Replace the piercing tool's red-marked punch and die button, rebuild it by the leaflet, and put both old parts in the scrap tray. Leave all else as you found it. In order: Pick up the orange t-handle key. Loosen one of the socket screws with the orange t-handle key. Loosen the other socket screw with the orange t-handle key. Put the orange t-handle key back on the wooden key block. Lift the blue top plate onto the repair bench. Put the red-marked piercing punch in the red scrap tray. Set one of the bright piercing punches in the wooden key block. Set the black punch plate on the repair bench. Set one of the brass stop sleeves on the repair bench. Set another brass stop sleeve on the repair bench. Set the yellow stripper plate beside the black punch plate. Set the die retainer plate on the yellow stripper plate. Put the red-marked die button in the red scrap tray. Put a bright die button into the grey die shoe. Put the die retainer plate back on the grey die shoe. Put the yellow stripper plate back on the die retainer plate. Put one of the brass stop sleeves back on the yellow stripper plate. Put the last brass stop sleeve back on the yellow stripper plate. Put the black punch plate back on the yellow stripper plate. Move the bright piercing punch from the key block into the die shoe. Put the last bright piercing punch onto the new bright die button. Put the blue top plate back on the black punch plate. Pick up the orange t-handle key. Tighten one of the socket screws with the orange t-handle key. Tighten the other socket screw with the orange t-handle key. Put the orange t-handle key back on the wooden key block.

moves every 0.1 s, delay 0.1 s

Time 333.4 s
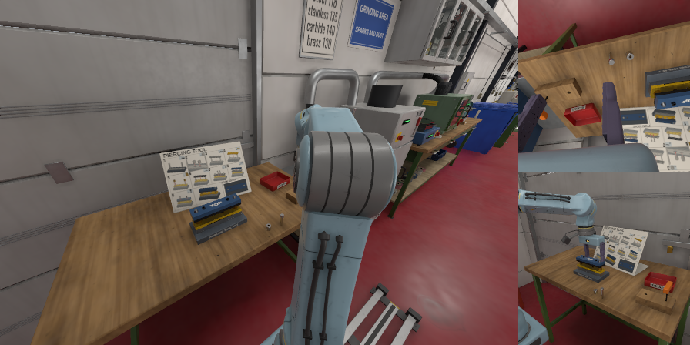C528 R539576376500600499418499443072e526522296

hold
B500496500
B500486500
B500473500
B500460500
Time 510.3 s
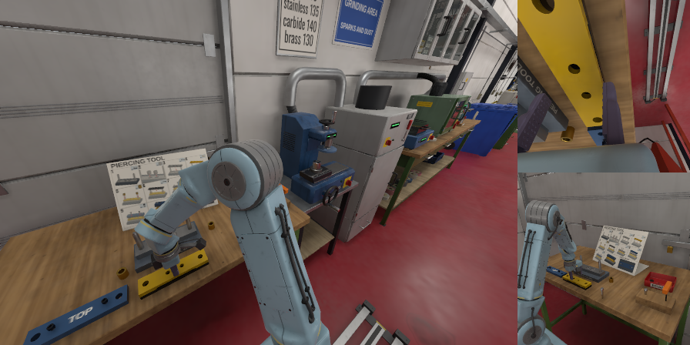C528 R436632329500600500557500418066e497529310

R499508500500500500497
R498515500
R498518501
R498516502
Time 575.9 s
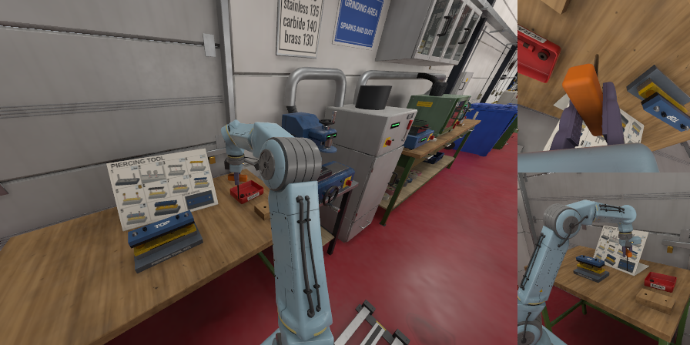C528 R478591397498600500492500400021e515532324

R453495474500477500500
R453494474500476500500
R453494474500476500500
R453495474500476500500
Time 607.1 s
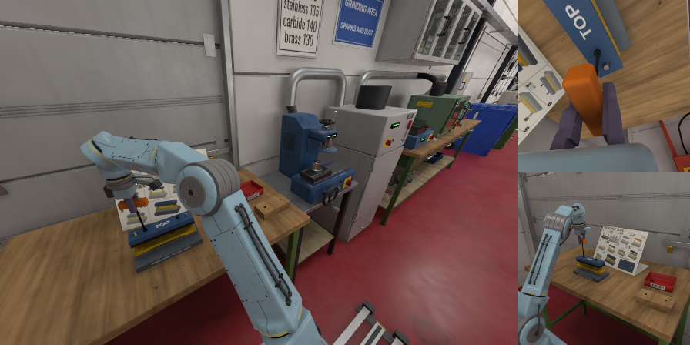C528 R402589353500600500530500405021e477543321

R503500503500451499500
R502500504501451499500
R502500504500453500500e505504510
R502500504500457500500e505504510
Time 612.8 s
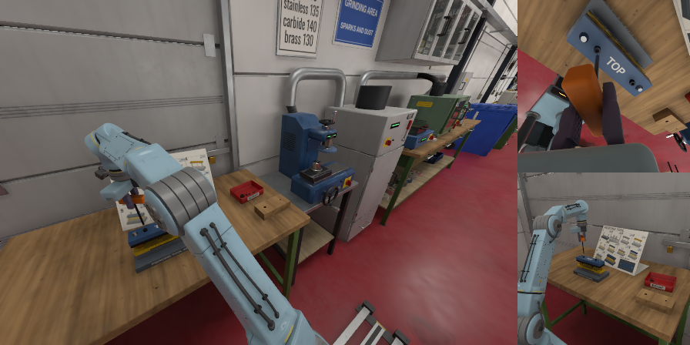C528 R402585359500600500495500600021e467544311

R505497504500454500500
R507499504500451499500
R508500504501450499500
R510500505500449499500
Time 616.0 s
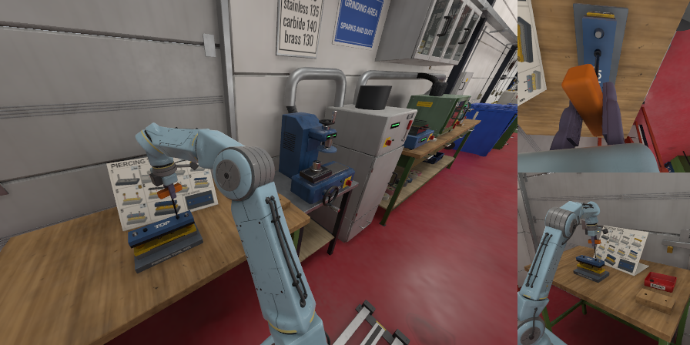C528 R426588369500600500578500438021e494537324

R500507500
R500503500
hold
hold
R499501499500511500500
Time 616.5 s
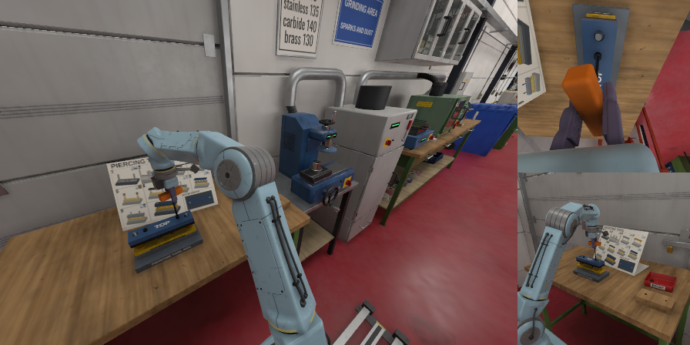C528 R426591369500600500578500437021e495537325

R499500498500524500500
R497500498500537500500
R496500498499546500500
R496500498500549501500e495500496
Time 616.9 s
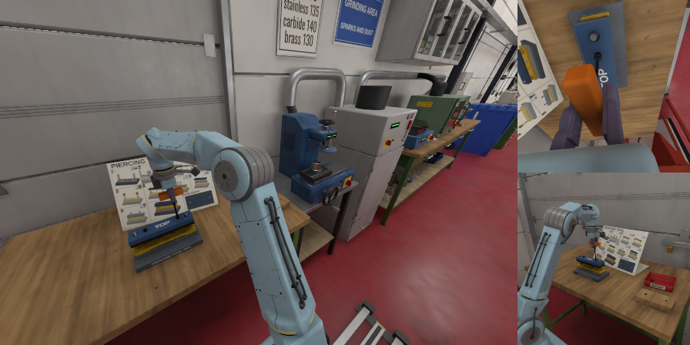C528 R426591369500600500560500420021e493536323

R496500498500551501500
R495500500500550501500
R495500501500551500500
R495500501500551500500
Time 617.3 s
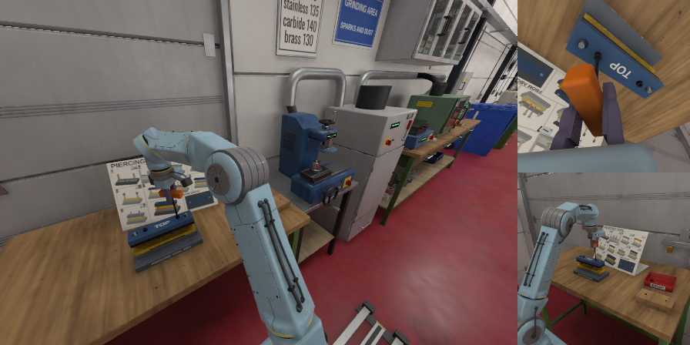C528 R424591368500600500480500402021e491536321

R496500502500552500500
R496500503500552500500
R497500504499553501500
R498500505499552501500
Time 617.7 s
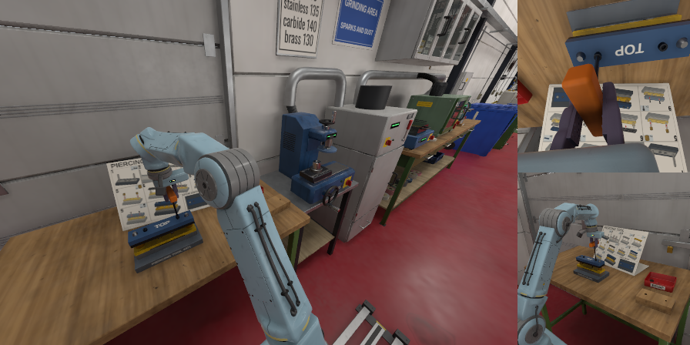C528 R422591369500600500416501446021e486537319

R499500505500553500500
R500500505500554500500
R501500505500553501500
R502500504500553500500
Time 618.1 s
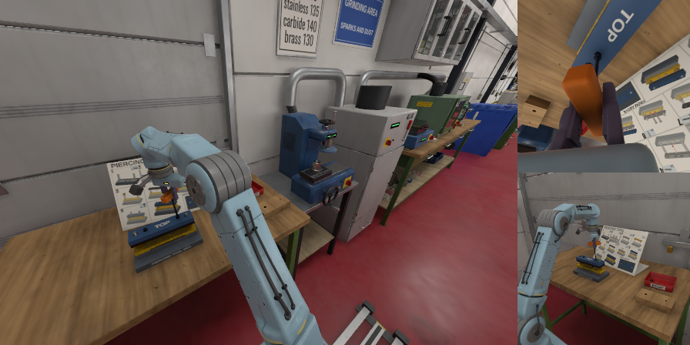C528 R421591371500600500403500523021e483538317

R503500504500553500500
R504500503500553500500
R504500503500553500500
R505500502500554500500
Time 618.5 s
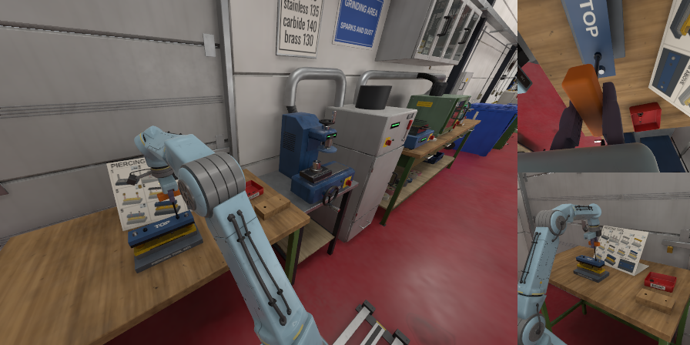C528 R422591373500600500449500586021e480538315

R505500501500552501500e499498495
R505500500500551501500
R505500499500548500500
R504500499500537500500
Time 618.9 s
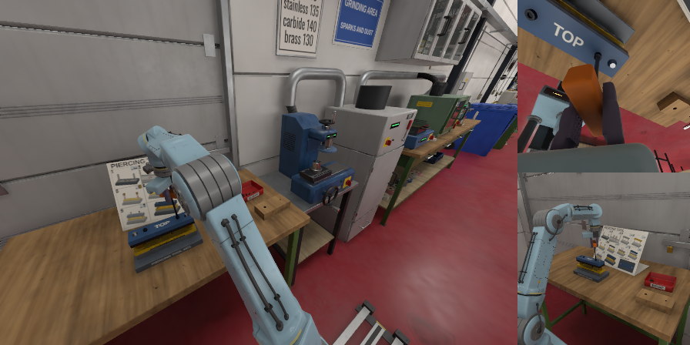C528 R424591373500600500526500596021e479538312

R502500499500524500500
R501499500500509500500
R500498500500497499500
R500495500500494500500
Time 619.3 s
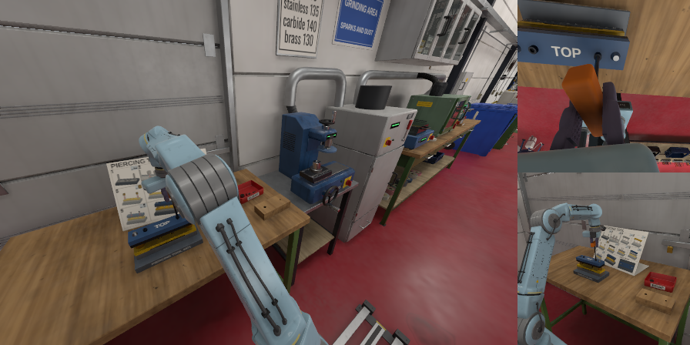C528 R425591373500600500561500579021e478537310

R500493500500494500500
R499494500500485500500
R497498501500472499500
R496500501500460499500
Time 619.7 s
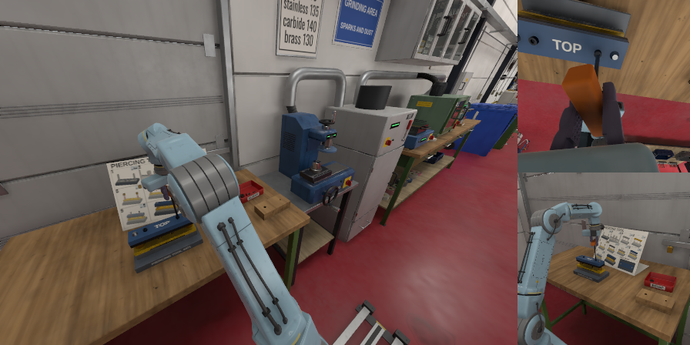C528 R425588373500600500548500587021e478537311

R496500500500452500500
R495500499500449500500
R495499499500447499500
R496500498500446499500
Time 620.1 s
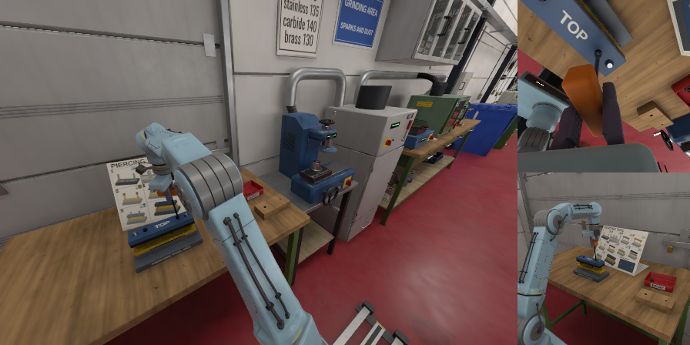C528 R423588373500600500482500598021e480538314

R496500497500445499500
R497500496500445499500
R498500495500446500500
R499500495500446500500
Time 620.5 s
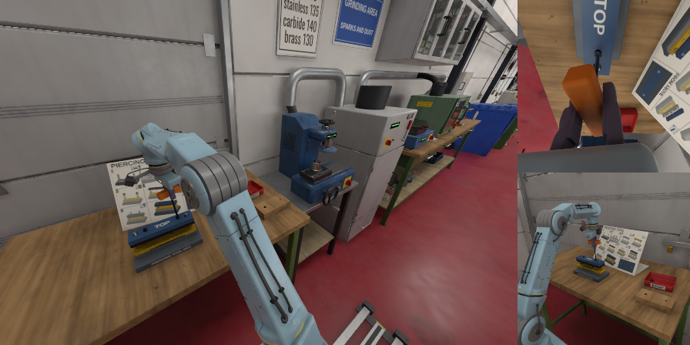C528 R421588372500600500421500562021e481538317

R500500495500445499500
R501500495500446499500
R502499495500448500500
R503499496501449500500e511497505
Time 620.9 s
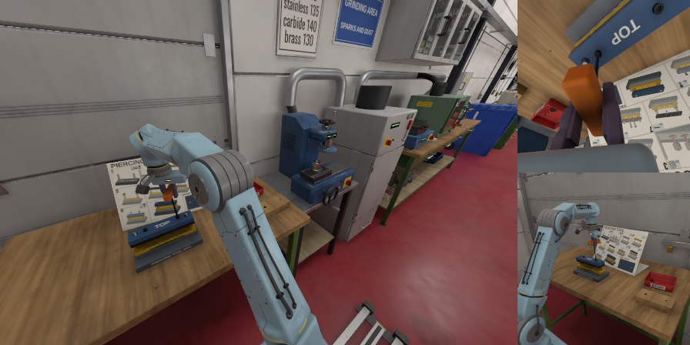C528 R421589370500600500401500484021e485537318

R503500497501448500500
R504500497500448500500
R505500498500448499500
R505500500501448499500
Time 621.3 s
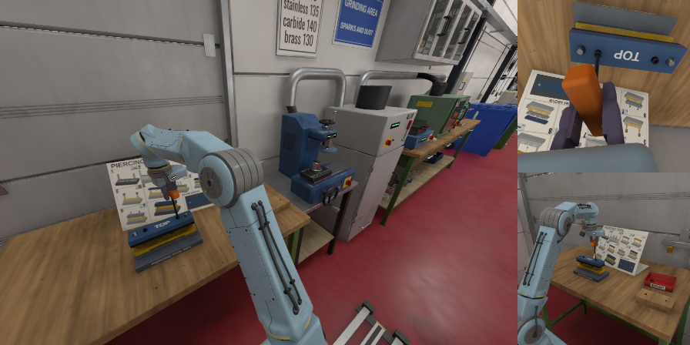C528 R423588368500600500451500413021e489536320

R505500500500448500500
R505500501500449500500
R504500502500450500500
R503500503500449500500
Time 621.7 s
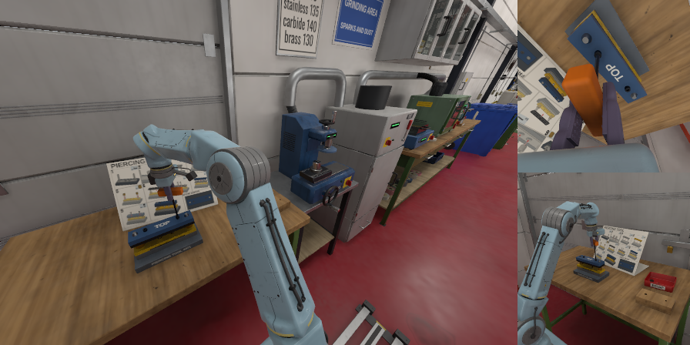C528 R425589368500600500526500403021e492536322

R503500503501451500500
R503500504501452500500
R502499504500455499500
R501500504500460499500
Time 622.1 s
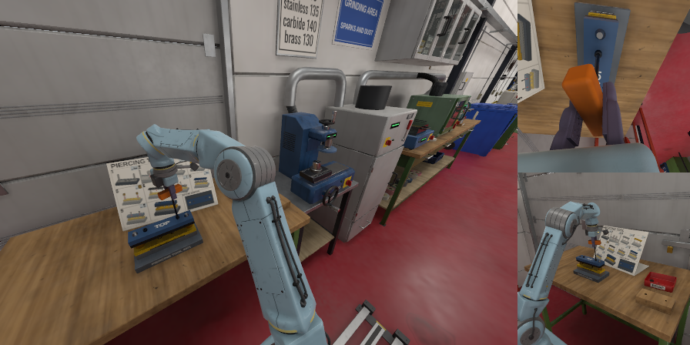C528 R426589370500600500585501448021e495537325

R500501502500471500500
R500502501500483500500e503503506
R500503501500492500500
R501504501
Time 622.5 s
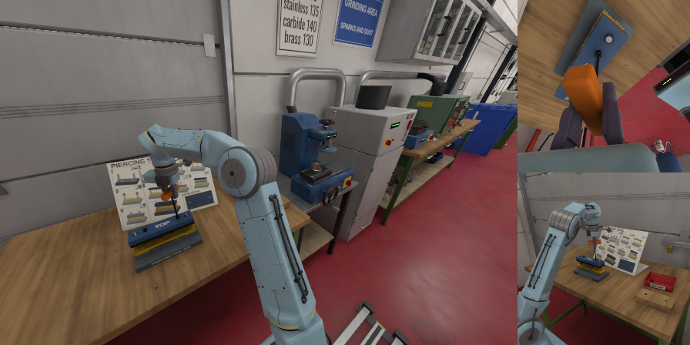C528 R426589371500600500599500490021e496538328

R500504499
R500504500
R500502500
hold
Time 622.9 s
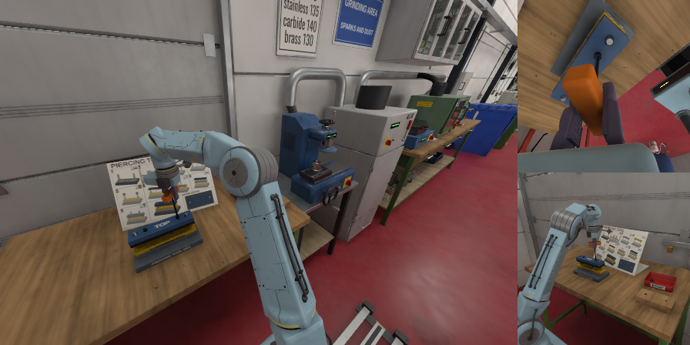C528 R427591371500600500600500492021e497538328

hold
R500500499500511500500
R499500498500523500500
R499500497500535500500
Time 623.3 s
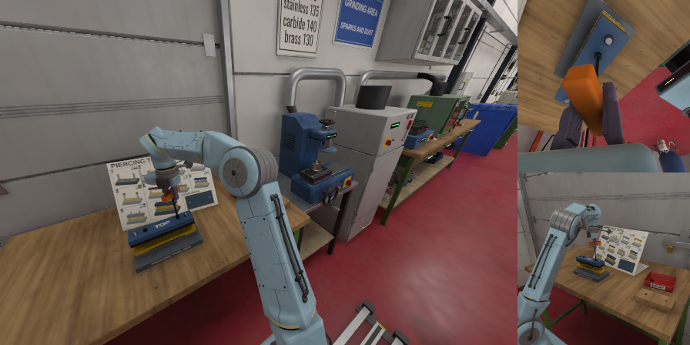C528 R427591370500600500598500481021e497538328

R498500496500545500500
R498500496500549500500
R497500496500550500500
R496500497500550501500
